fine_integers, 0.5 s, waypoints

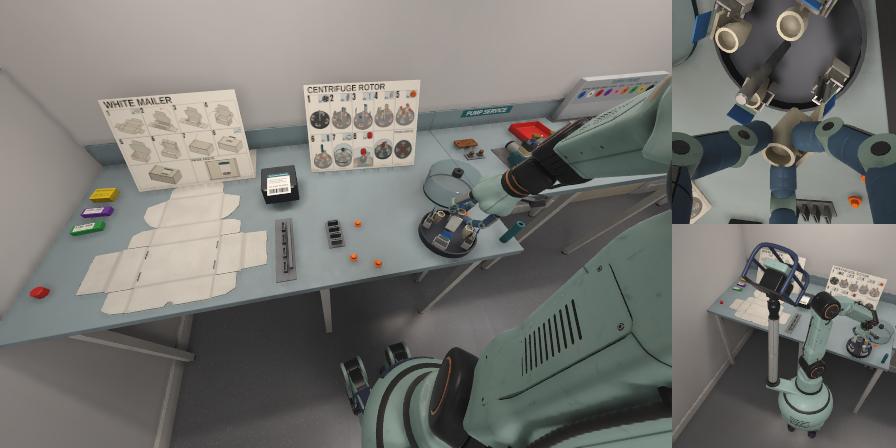R 303 -233 1032, 33 5 -94, -55 82 -15, 17, tips 0 -17 146, 13 7 145, -16 9 145. Base. Head -17 53. Camera 45 189 1477, 57 -18 -80, -29 -96 0
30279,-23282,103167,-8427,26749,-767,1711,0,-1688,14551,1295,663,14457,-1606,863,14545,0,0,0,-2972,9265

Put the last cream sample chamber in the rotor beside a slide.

30027,-23039,99902,-8364,26824,-738,194,-100,-761,14136,819,369,14212,-506,-137,13945,1,4,0,-2972,9261
